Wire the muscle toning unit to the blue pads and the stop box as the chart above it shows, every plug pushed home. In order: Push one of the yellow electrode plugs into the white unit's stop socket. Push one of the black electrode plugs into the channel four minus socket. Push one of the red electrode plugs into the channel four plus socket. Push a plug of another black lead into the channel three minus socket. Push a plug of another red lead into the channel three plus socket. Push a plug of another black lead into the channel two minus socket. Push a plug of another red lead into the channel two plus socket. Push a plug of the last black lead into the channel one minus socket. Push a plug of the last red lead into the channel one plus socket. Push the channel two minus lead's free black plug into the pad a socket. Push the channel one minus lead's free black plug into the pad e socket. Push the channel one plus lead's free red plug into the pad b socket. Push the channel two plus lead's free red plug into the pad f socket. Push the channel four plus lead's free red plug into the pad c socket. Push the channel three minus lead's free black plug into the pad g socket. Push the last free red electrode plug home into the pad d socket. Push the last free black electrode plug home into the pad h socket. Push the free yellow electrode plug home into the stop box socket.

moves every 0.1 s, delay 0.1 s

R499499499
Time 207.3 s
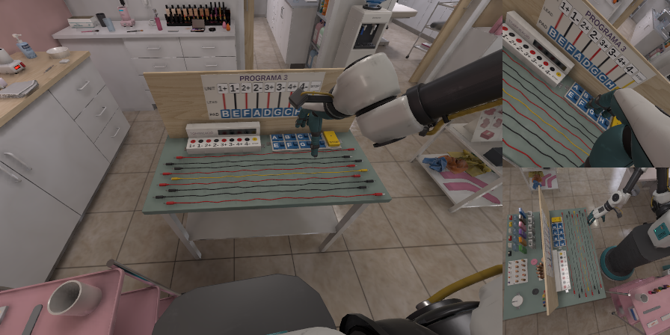C550 R538586350500600500486500599096t515488623i521606624m504606625r487607622l472604602e583488276 E491548

R499501499
R499508499e503511501
R498516500e503519501
R498525500e504527503
R499528500500500500500e507530505
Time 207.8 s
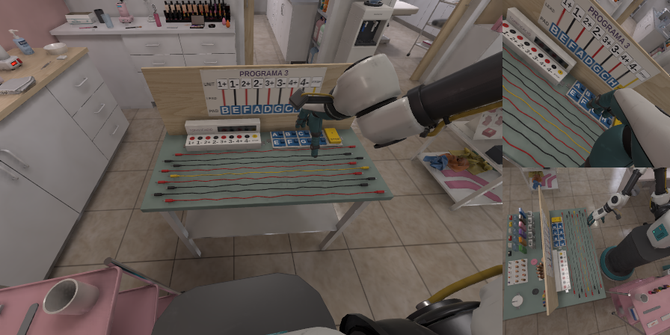C551 R538586349500600500486500599096t515488623i521606624m504606625r487607622l472604602e584489275 E491548

R499527500e508529505
R499522499500500500500e506526502
R498519499e505525500
R498520498e506526500
R499519499e507526500
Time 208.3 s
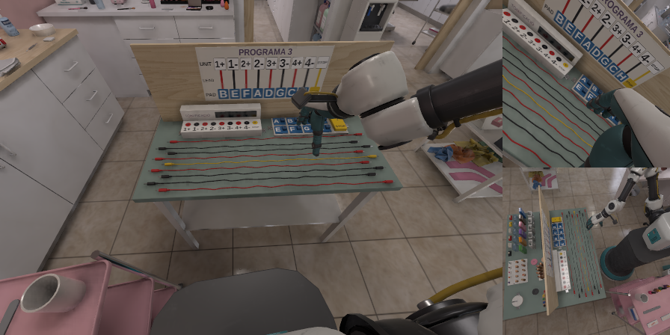C553 R539587344500600499486501599096t515488623i521606624m504606625r487607622l472604602e587489272 E491548

R499517499e508525499
R499512498e506522495
Re503514494
R499498498501500500500
hold
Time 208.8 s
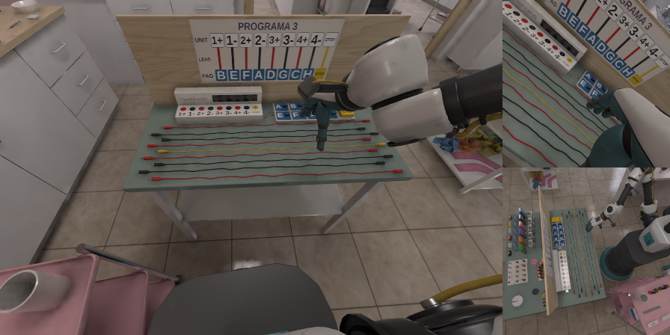C555 R540582340500600500486500599096t515488623i521606624m504606625r487607622l472604602e589487265 E491548

hold
hold
hold
B500500502
B499499508
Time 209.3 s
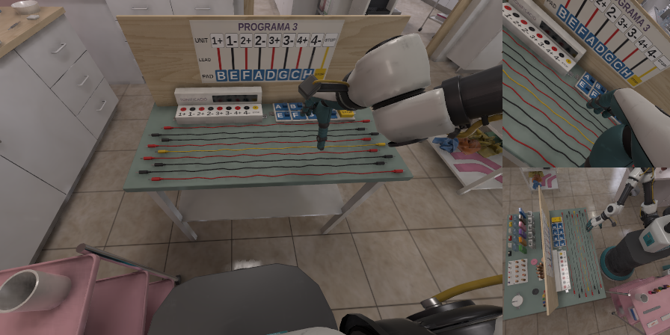C555 R540583340499600500486500599096t515488623i521606624m504606625r487607622l472604602e589488266 E491548

B498498517
B496496528
B495495538
B494494548
B493492556
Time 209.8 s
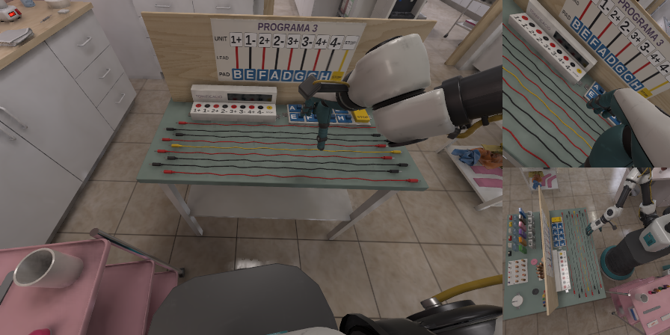C555 R540583340499600500486500599096t515488623i521606624m504606625r487607622l472604602e590488266 E491548

B492491563
B491491568
R499499499 B491490573
B491489577
B490489580
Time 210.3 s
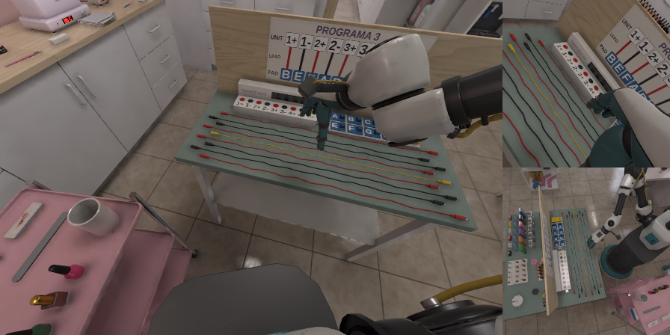C555 R540583340500600500486500599096t515488623i521606624m504606625r487607622l472604602e589488266 E491548

B490490579
B490490578
B491490575
B491490572
B492491567
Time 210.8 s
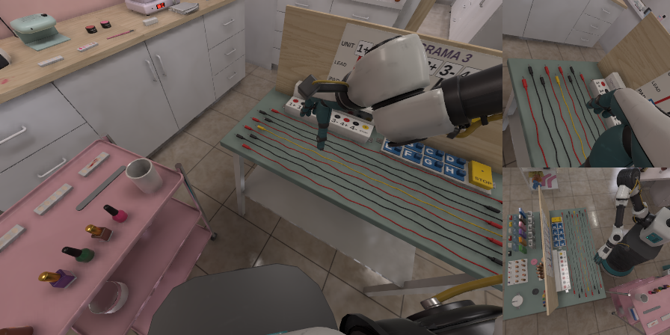C555 R540583340500600500486500599096t515488623i521606624m504606625r487607622l472604602e589488266 E491548

B492492561
B493493553
B494494544
B496495535
B497496525
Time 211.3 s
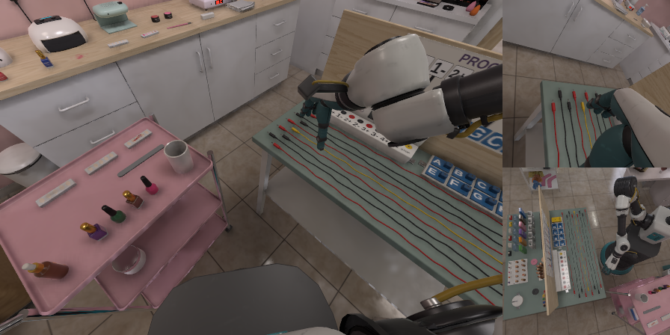C555 R540583340500600500486500599096t515488623i521606624m504606625r487607622l472604602e589488266 E491548

B498498515
hold
hold
hold
hold
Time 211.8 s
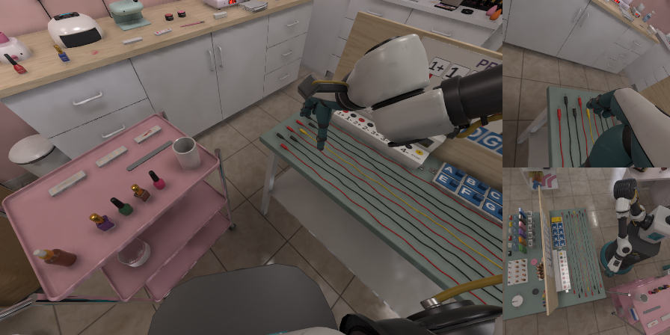C555 R540583340500600500486500599096t515488623i521606624m504606625r487607622l472604602e589488266 E491548

hold
E489497
E464491
E430482
E398474
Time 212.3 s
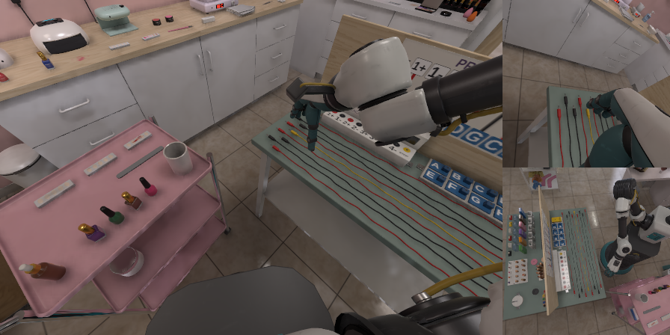C553 R526583344500600500474500596096t515488623i521606624m504606625r487607622l472604602e584489277 E484546

E375468
E366466
E372468
E392473
E425481
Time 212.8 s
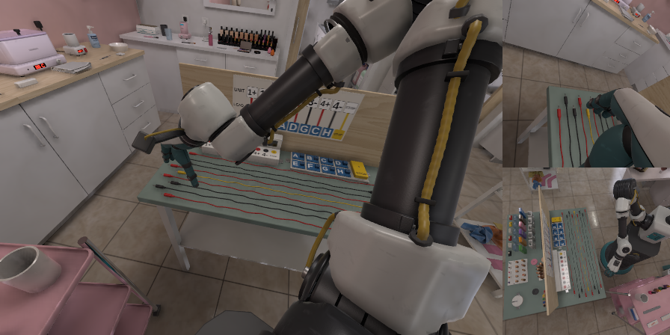C541 R451587334499600500420500559096t515488623i521606624m504606625r487607622l472604602e538493318 E446536

hold
hold
hold
hold
hold
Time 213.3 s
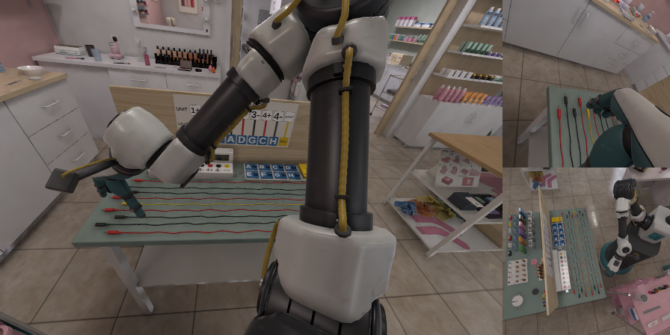C538 R437589326500600500412500547096t515488623i521606624m504606625r487607622l472604602e526494322 E438534

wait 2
Rm500499500
Ri498500500m500485500r500492501l500499501
Ri496500500m500453485r500462496l502480507
Ri495500500m501445465r502438471l505448498
Rm502460454r502448450l507438471
Ri498500500m502484465r503476452l505461452
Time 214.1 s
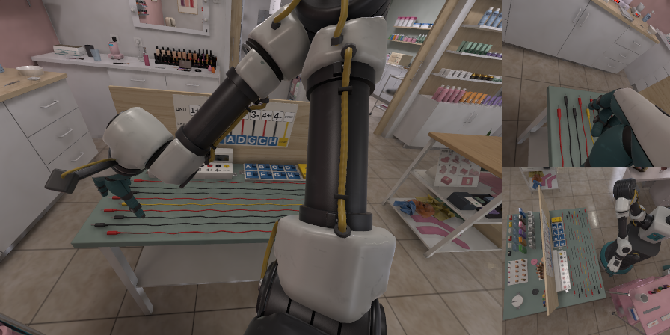C538 R437589326500600500412500547073t515488623i516604624m505548591r489544593l477550599e526494322 E438534

Rl502488464
Rl500501484
Rr500500498
R499498500498501501500t500511501i500489501r500500499l500500497
R498498503495503503500
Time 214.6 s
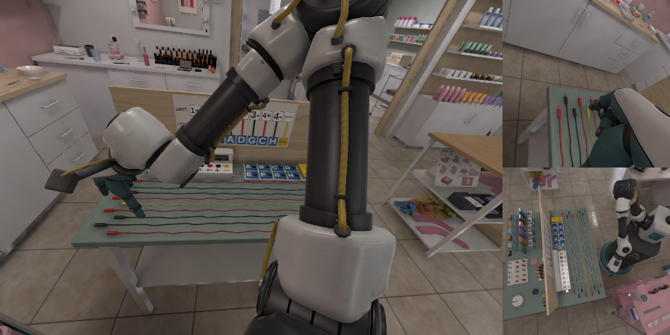C538 R437588326499600499412500548067t515491624i515602625m506544574r490540567l478539561e526494322 E438534

R497500508489506505500t500513500i500487499
R497502514483509508500t500510496i500487488
R497504519479512510500t500512490i500485483
R497507521478513511500t501512484i501489486
R498510522477513511500t501510486i501490493
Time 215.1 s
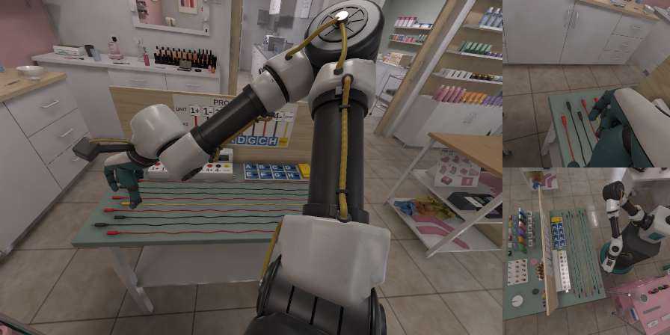C538 R434590333483594472421504561033t516512615i516577609m506544574r490540566l478539560e537511335 E438534

R500513522477513510500t501511492i501490499
R501515520477513510500t501510497
R501516517479512510500t501511499i501495500
R502515514482510508500t500503500i501497499
R502511509487507506500t500507497i502488494m500500498r500500498l501501498
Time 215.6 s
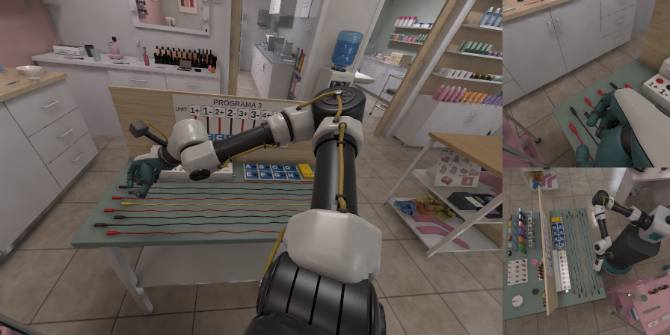C538 R434598342459573445433517573013t517527606i518567608m506544574r490540566l478539560e549538343 E438534

R501506505493504503500t500499500i500498500m499500500r499500500l501500500
R500502501497502501500t500501501m500500501r500500501
Rt500504499i500497500m500499500r499500500l500500501
Rt502515494i503486493m500500497r500500497l500500498
Rt500499500i499502501m500500501r501500500l500501500
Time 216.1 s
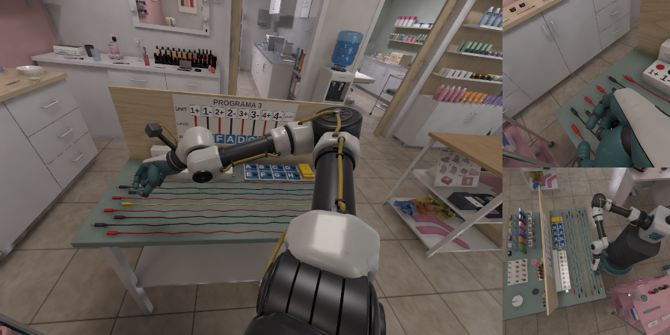C538 R434600344455567442436521574001t518534604i519557605m506543573r490540565l479539559e551543344 E438534

Rt500495502i498508503m500500501r500500501l500500501
Ri498510504m500500502l500500501
R499497497
hold
R499497497
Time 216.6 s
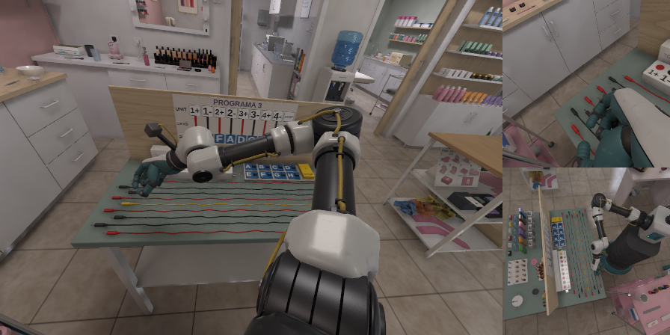C538 R434599343455567442436521574009t518530606i518565608m506543574r490540566l478539560e551543344 E438534

hold
hold
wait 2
R500498500501500501500
R500498502502500501500
R500497505503501501500
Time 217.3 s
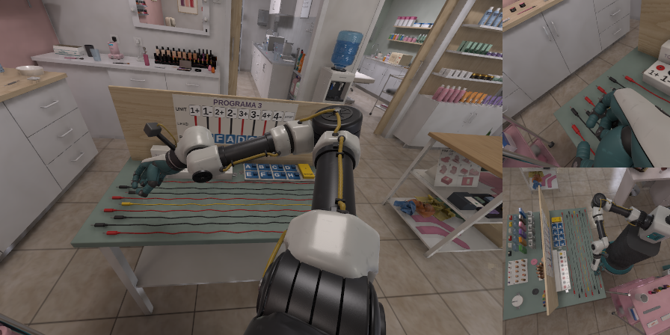C538 R434599344454567442435520574009t518529606i518565608m506543574r490540566l478539560e551544344 E438534

R500496508503501502500
R500496511504502503500
R500496514506502503500
R500496517507503503500
R500496520507504503500
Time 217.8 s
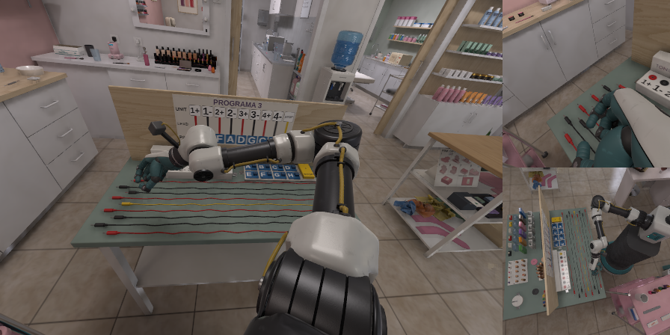C538 R434598350450570449437511577009t518529606i518565608m506543574r490540566l478539560e554554344 E438534

R500496523508505503500
R500496524509505503500e504533497
R501497526509506504500e501540496
R501500526509507504500e499544494
R501501527509509503500e496544492
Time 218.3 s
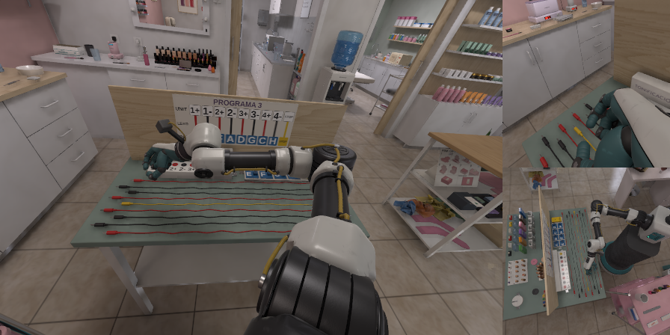C538 R434597363442573464444497583010t518529606i518565608m506543574r490540566l478539560e555571342 E438534

R501503527508509502500e491546491
R500504527508510501500e487547489
R500506524507510501500e483544489
R499510522506511500500
R498511519505512499500
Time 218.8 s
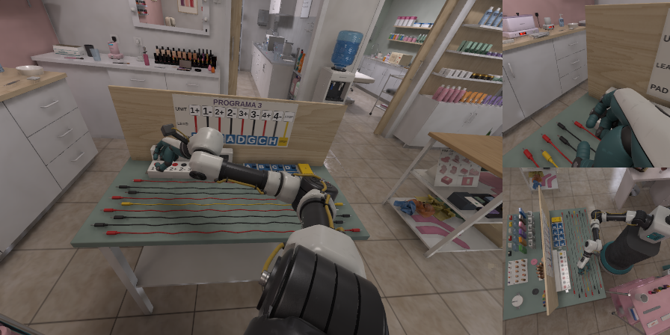C538 R434600378436575484458484589010t518529606i518565608m506543574r490540566l478539560e548594336 E438534

R497513516504512498500
R495514512503511497500
R493515508502510497500
R491516503500510496500
R489516498499510496500
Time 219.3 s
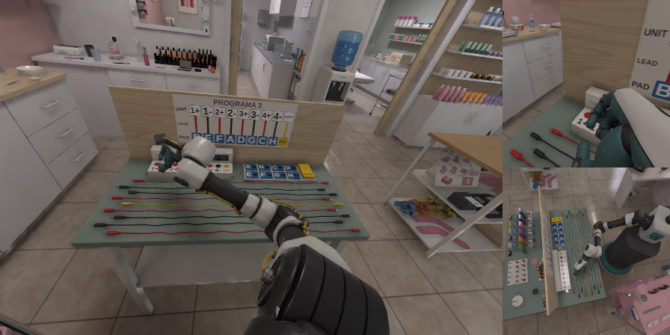C538 R432609386438578499475481595010t518529606i518565608m506543574r490540566l478539560e531613327 E438534

R487514494498509495500
R485513490498508494500
R483511487497506494500
R483510483497505494500
R483508481496505494500
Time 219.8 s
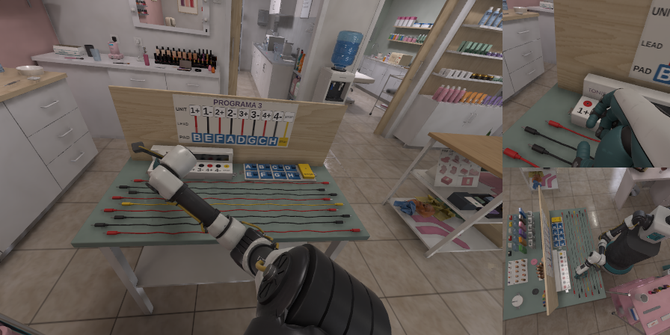C538 R425616382446584504487487598010t518529606i518565608m506543574r490540566l478539560e509623315 E438534

R482506479496504495500
R482504478496503495500
R484502478497502495500
R486500478497501495500
R487499480497501496500
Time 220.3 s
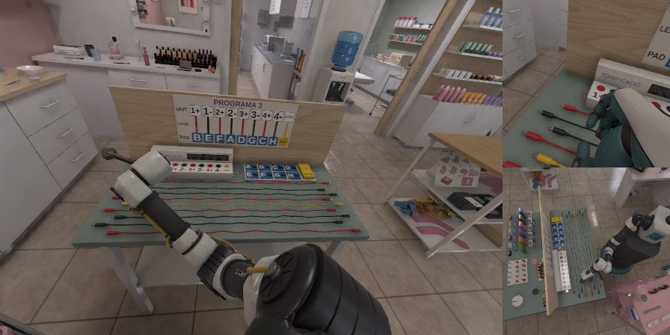C538 R417620372454589501492495600010t518529606i518565608m506543574r490540566l478539560e492624304 E438534

R489499481497501496500
R490498484498501497500
R493497487498500498500
R495497490499500498500
R498498494
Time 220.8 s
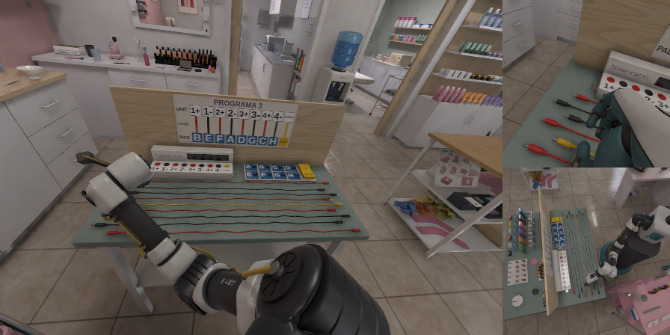C538 R412620365459591497493500600010t518529606i518565608m506543574r490540566l478539560e484623298 E438534

R499498497
R500498498
hold
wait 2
R500506499499499500500
R500515500
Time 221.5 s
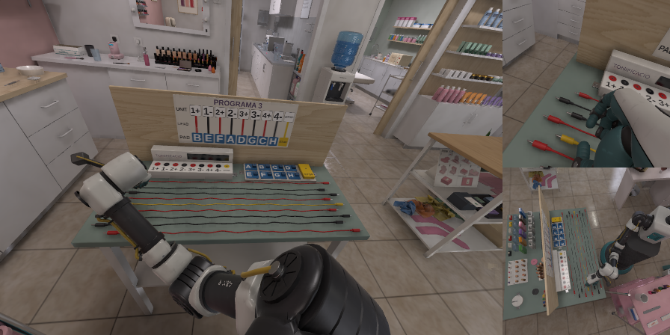C538 R411620364460591497493500600010t518529606i518565608m506543574r490540566l478539560e483623297 E438534

R497523505500499500500
R494525510
R493520512500499501500
R495513511
R497505506
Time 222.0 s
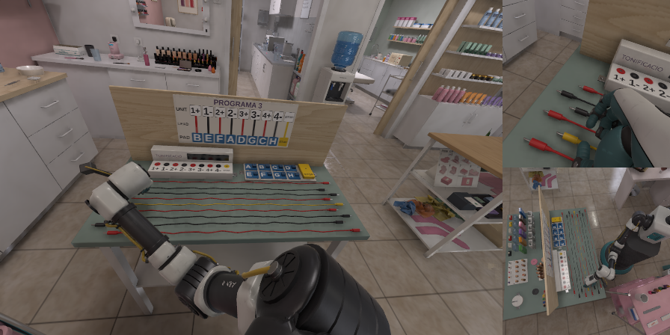C538 R409632368459591495491501600010t518529606i518565608m506543574r490540566l478539560e486624299 E438534

hold
hold
hold
hold
R497507499
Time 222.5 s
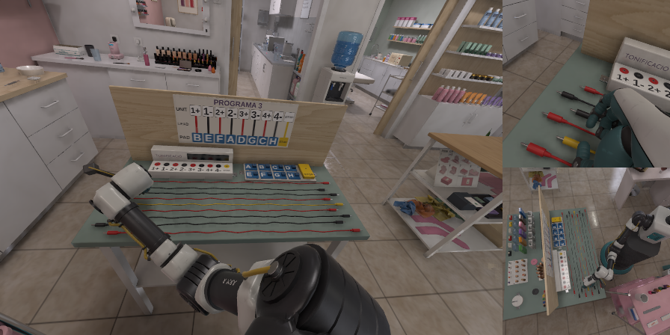C538 R408633369459591496491501600010t518529606i518565608m506543574r490540566l478539560e486624299 E438534

R494515498501501499500
R494519498
R495518498501501500500
R498515499
R499511498
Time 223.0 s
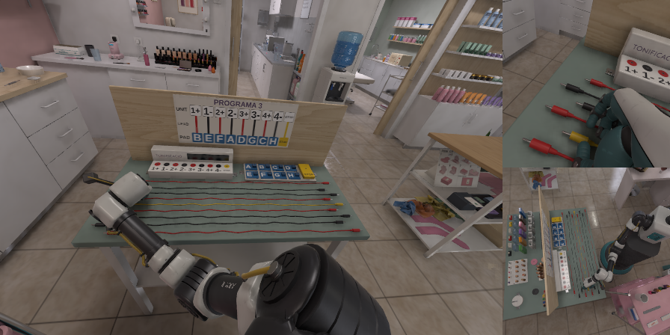C538 R406642369460591497492500600010t518529606i518565608m506543574r490540566l478539560e486625296 E438534

R500509499
R500508499
hold
hold
hold
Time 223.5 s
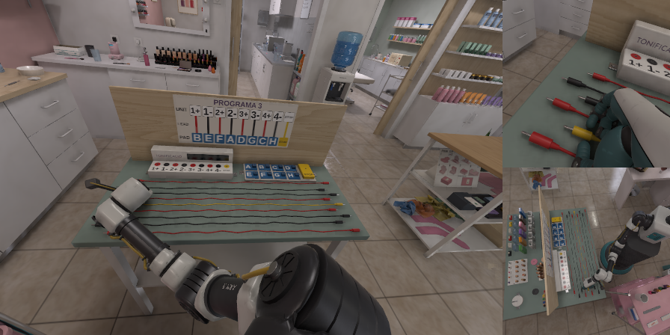C538 R406645369459591497492499600009t518529606i518565608m506543574r490540566l478539560e486625296 E438534

Rt499499501
Rt499504501i500495500
hold
hold
Rt500503500i501495500
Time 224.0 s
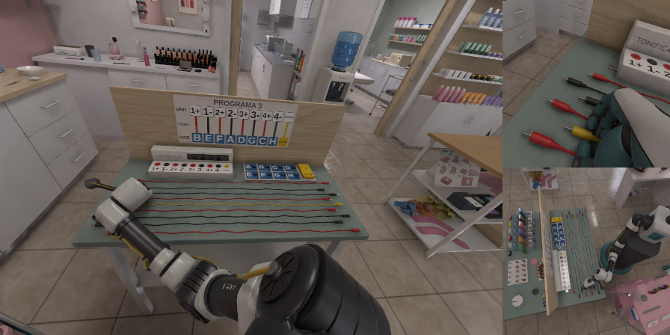C538 R405644369459591497492499600005t518532606i518561608m506543574r490540566l478539560e486625296 E438534

Ri501495500
Ri501495500
Rt499497500i500497500
Rt500509496i501491495m500500499r500500499l501500499
Rt502521488i504482487m500500497r500500497l501500497
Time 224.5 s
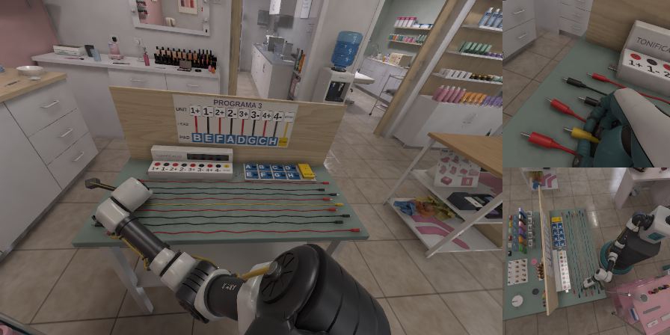C538 R405645369459591497492499600002t518533606i519555607m506543574r490540566l479539559e486625296 E438534

Rt504530480i507476479
R501497498t504529480i507475479m500500497r500500497l501500497
R501487498500500499500t504528479m500500497r500500497
R501475501503498496500t504528479m500500497l501500498
R502465509508493490500t503525482i506475481m500500497r500500497l500500498
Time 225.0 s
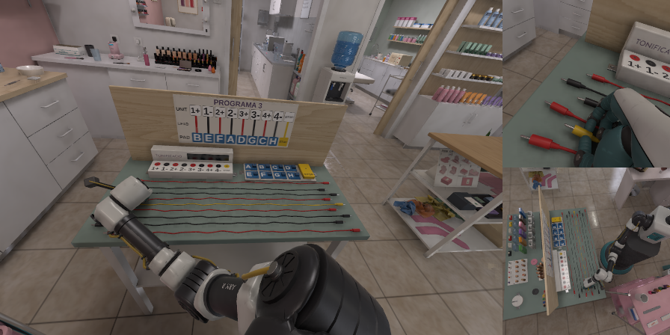C538 R406640369461592498491498600000t519537605i519556607m506543569r490540561l479539555e485624296 E438534

R504463515512489483500t502521485i505478484m500500497l500500498
R505464518514487479500t501518489i504481488m500500497r500501497l500500498
R507466519515487477500t501514492i503485491m500500497r500501497l500501498
R511469520515487477500t501514491m500500497l500501498
R518473521515487478500i503484490r500501498
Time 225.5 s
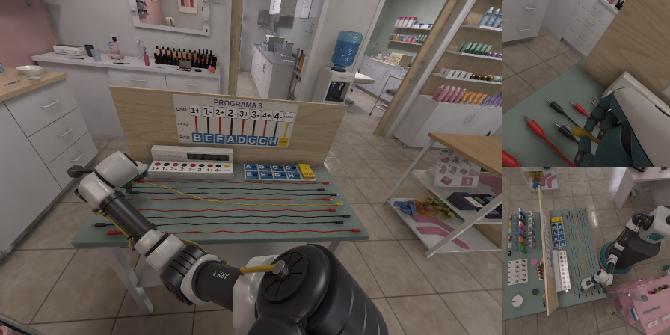C538 R410624379494599515467483593000t518536606i519556608m506544564r490541557l478540552e477615302 E438534

R531478524515487479500t501514492i503485491m500501498l500501499
R543484527514488480500r500502499
R552489528513489482500m500501499l500501500
R555493528511490483500
R557494528511490484500
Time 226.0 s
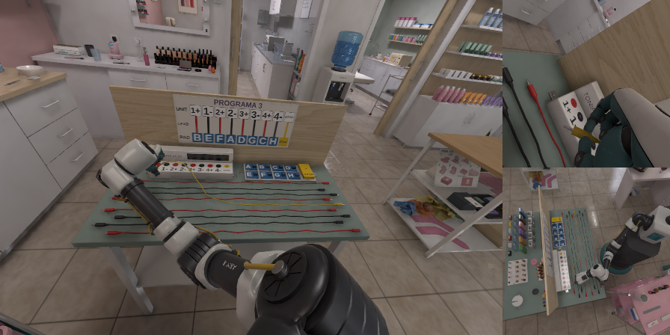C538 R433617394521590539442479579000t518536606i519556608m506545562r490542556l478541551e489618312 E438534

R557495527511491484500
R557495527511491484500
R557495527511491483500
R558494528511490483500
R556495527510491484500
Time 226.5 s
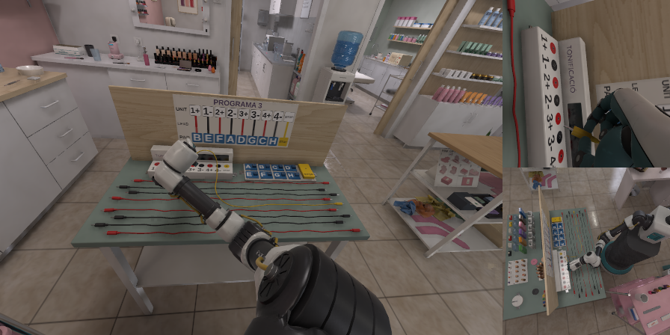C538 R462615409537572559425485564000t518536606i519556608m506545562r490543556l478541551e521617324 E438534

R552495525510491486500
R548497523509492487500
R542506525509492487500
R535518528509492486500
R525524525508493488500
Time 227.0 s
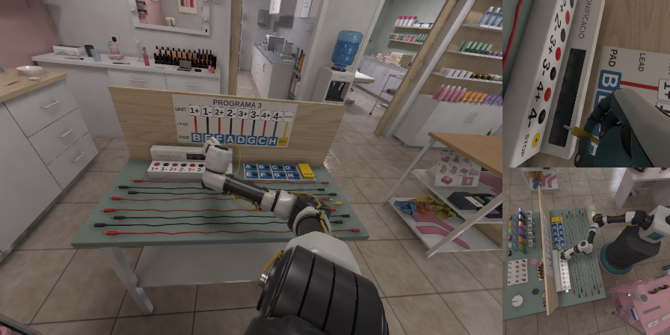C538 R485617423542551575414496551000t518536606i519556608m506545562r490543556l478541551e553597333 E438534

R514521518506495492500
R506512509503497496500
hold
hold
hold
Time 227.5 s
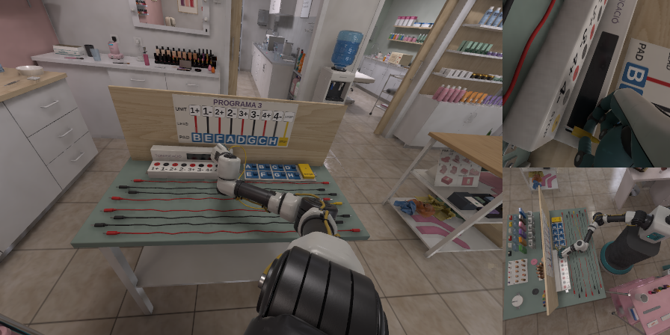C538 R489623428542544580411500546000t518536606i519556608m506545562r490543556l478541551e554599331 E438534

hold
hold
R501498499
R501497499
hold
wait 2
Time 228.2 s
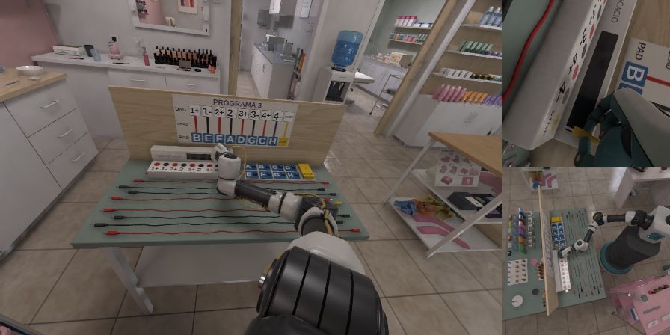C538 R489623429542544580411500546000t518536606i519556608m506545562r490543556l478541551e554598331 E438534

R500502498
R499506498
R499506498
R500503498
R501501498
R501501498
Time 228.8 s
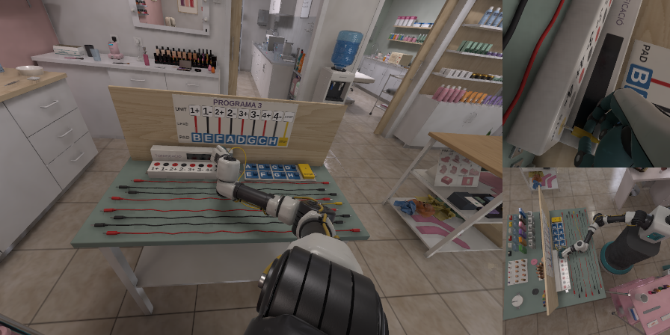C538 R489626428542544580411500546000t518536606i519556608m506545562r490543556l478541551e553601330 E438534

R500501497
R500501497
R499500496
R499500495
Rt503516490i504484489
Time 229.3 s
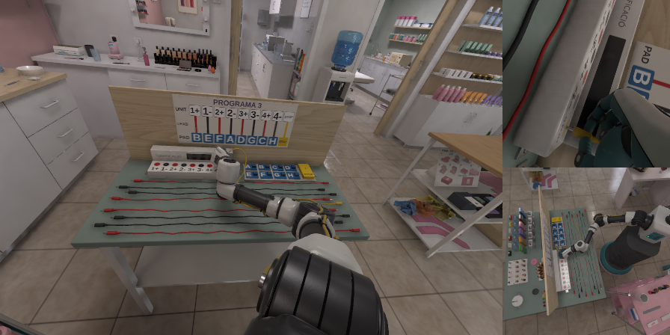C538 R489627427542544580411500546000t517536606i518556608m506545562r490543556l478541551e553602329 E438534

R500499497t503519488i504482487
Rt504521485i505479484
Rt504524483i506477482
Rt505526480i507475479
R500500498t505528477i507473476
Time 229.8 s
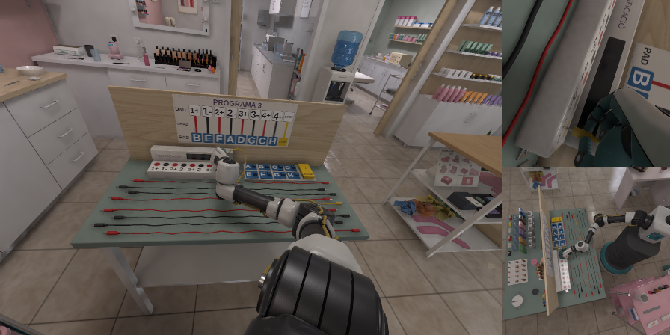C538 R488627427542544580411500546000t518536606i518556609m506545562r490543556l478541551e553602329 E438534

R500503498501500501500
R500505498t505528478
R500506498
R500507498500500502500
R500508498
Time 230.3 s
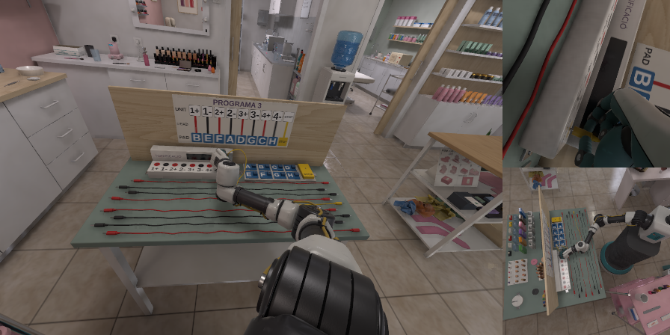C538 R488628427541543580411499546000t518537606i518557609m506545562r490543556l478541551e552604328 E438534

R501509498500500502500
R501509498500500502500
R501511498500500502500
R501513499
R501514499499500501500
